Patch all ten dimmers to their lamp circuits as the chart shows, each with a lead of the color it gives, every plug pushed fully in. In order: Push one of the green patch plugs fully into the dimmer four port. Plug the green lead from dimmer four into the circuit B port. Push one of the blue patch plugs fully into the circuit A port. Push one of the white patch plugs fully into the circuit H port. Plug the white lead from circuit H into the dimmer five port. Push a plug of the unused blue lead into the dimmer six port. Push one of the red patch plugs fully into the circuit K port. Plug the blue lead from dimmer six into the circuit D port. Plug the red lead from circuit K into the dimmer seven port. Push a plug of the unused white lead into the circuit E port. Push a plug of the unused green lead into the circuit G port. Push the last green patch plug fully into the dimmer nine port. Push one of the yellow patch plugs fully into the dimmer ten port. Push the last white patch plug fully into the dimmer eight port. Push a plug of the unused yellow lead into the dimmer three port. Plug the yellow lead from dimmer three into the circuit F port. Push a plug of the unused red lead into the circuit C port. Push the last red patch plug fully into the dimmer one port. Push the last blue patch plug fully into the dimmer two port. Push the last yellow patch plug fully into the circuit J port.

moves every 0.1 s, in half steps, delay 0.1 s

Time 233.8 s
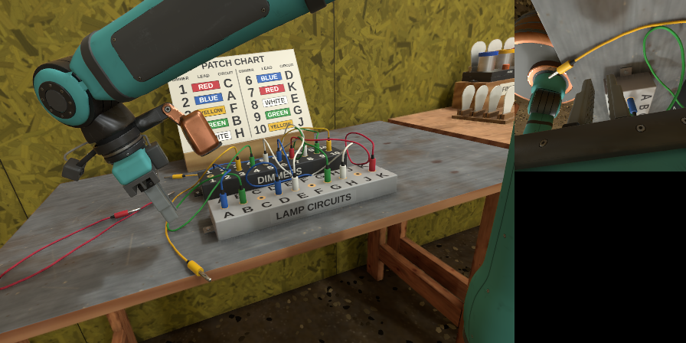C520 R456553358530595512465499594017

hold
hold
hold
R502484499498500504510
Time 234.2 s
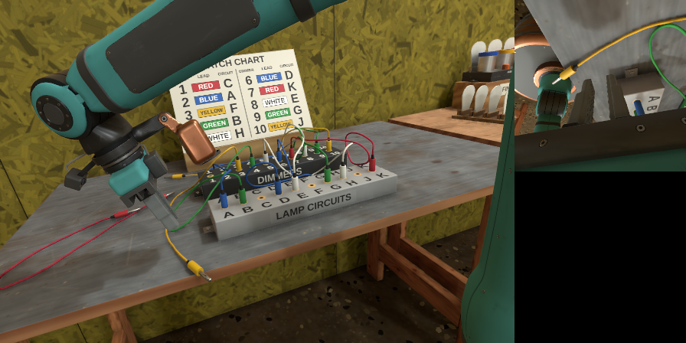C520 R456555358532594511470499595017

R502466499496498508500
R503436498492494520500
R504416495488486529500
R507412493485476536500
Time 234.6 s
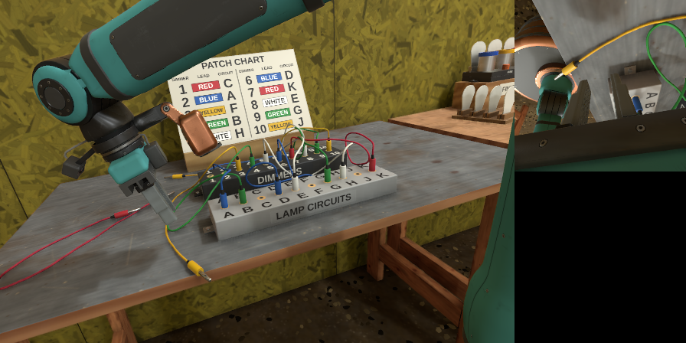C520 R456550358527596509468500595027

R508422490484464537500
R509442489485446529500
R509458489489430519500
R509472489495414511500
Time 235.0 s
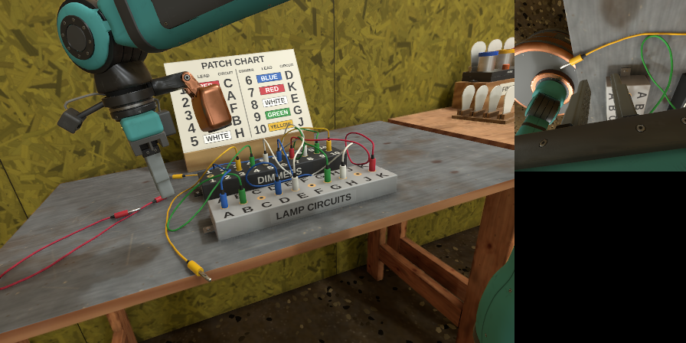C520 R457538356508600504449501586027

R509482489499406503500
R509488489506400498500
R509492489509400496500
R508496490512400497500
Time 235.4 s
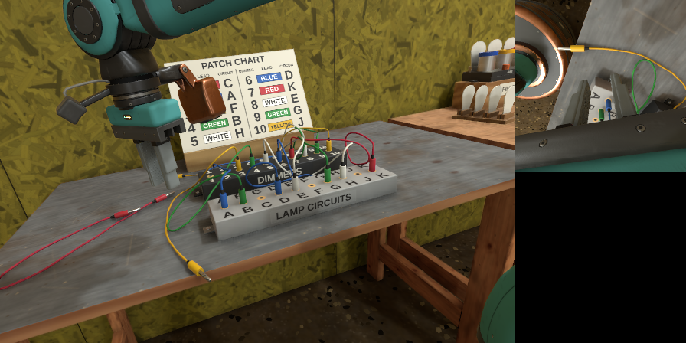C520 R458535355504600506414500551027

R509496492515400497500
R509498492516398499500
R509496492516398502500
R508498490514398503500
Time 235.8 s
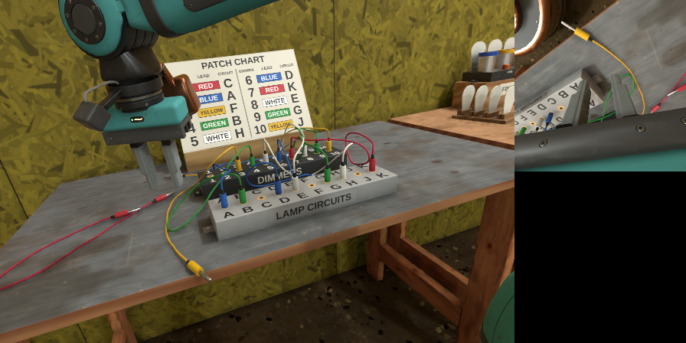C520 R459535353499599515400500498027

R508498490513400506500
R508500490512400507500
R508502490512400507500
R508504490510398508500
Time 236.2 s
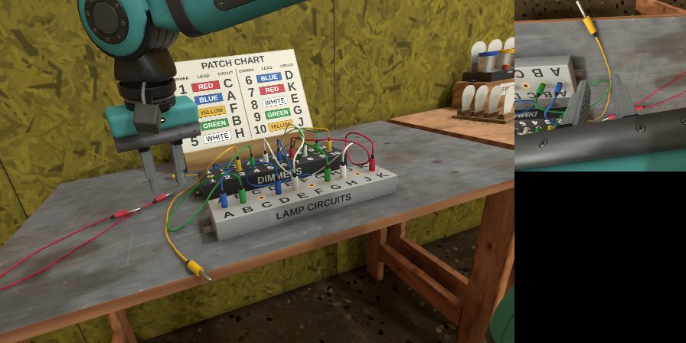C520 R460536352486597518420499440027

R506506491508398509500
R506508491506398508500
R504510492504398509500
R504512492503398508500
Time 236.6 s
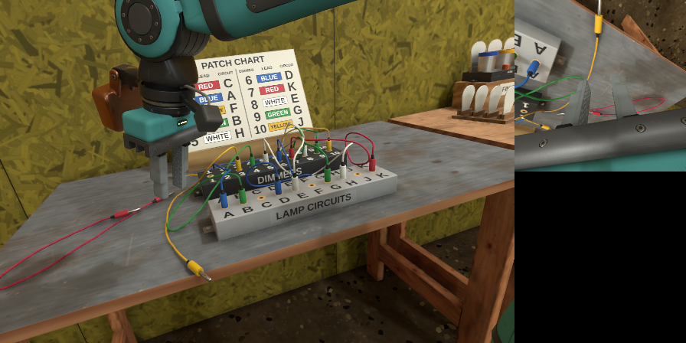C520 R461537351475596512457500410027

R506514491500398507500
R504518492499398506500
R504520492501398504500
R506522494499398503500
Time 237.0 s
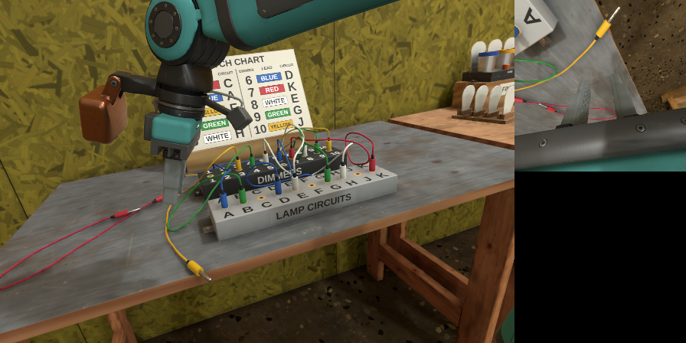C520 R461540350470595494517500402027

R506522494499398503500
R504522492498398501500
R504524492498398501500
R506522491498398501500
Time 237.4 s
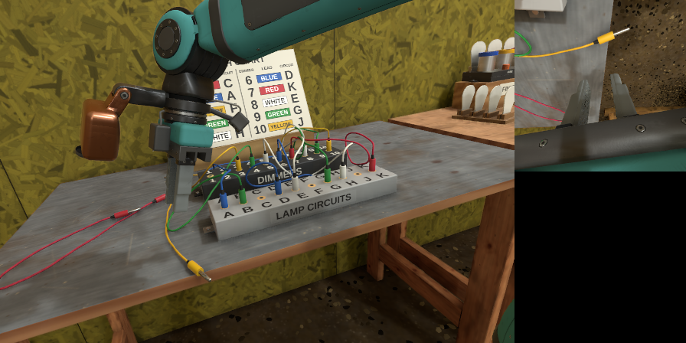C520 R462543349475595481561500421027

R507522493498398501500
R506522494498396501500
R506522494498396501500
R506524494497398499500
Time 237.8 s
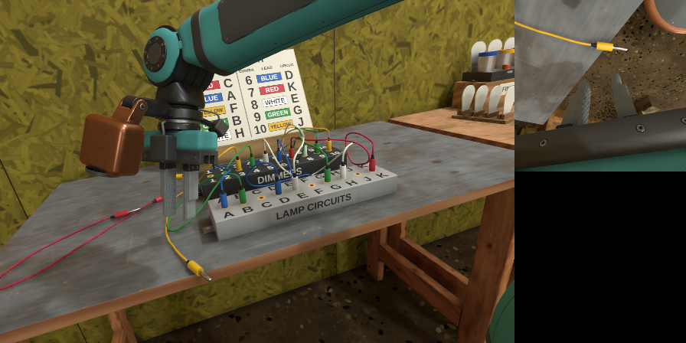C520 R462547348488595470594500465027

R507524496497398499500
R507522496497398499500
R507522496497398499500
R506520494497404499500
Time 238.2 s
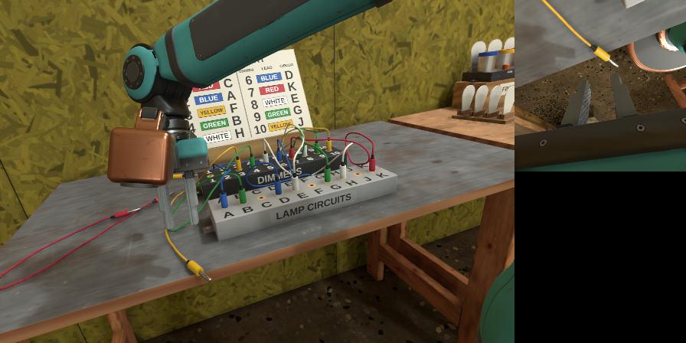C520 R463551347506594467598501520027

R506518494499414498500
R507514496499434498500
R505510497500454500500
R503504498500474500500
